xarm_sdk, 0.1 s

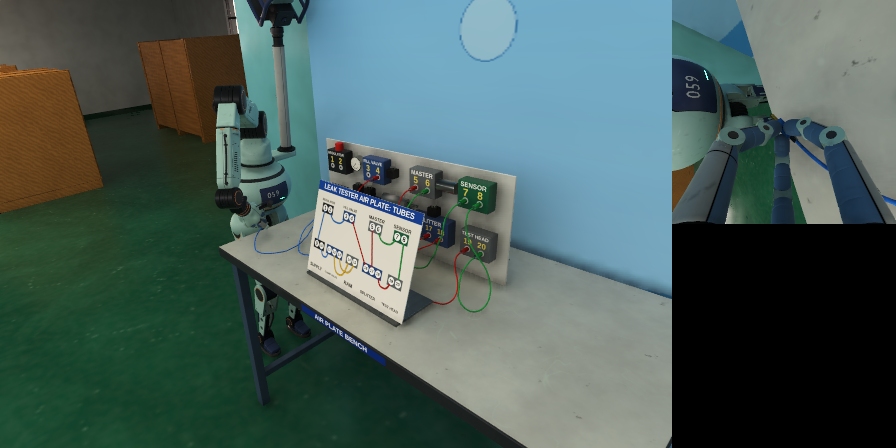R 292 -203 48, -30 64 -71, 30 -64 -71, 6, tips 0 -12 146, 10 3 145, -10 3 145. Base. Camera 1667 -1032 738, -68 60 -41, 68 73 -7
arm.set_servo_cartesian([291.5, -203.1, 48.1, -134.9, 0.2, 24.9])
arm.set_gripper_position(36)
arm.move_thumb(0.0, -12.0, 146.1)
arm.move_index(9.9, 2.7, 144.9)
arm.move_middle(-10.2, 3.2, 144.8)
base.move(0.0, 0.0, 0.0)

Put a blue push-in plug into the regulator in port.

arm.set_servo_cartesian([292.9, -201.2, 58.1, -135.0, 0.9, 23.9])
arm.set_gripper_position(0)
arm.move_thumb(0.0, -11.9, 146.1)
arm.move_index(-0.3, 1.9, 139.9)
arm.move_middle(-0.4, 2.5, 140.1)
base.move(0.0, 0.1, 0.0)
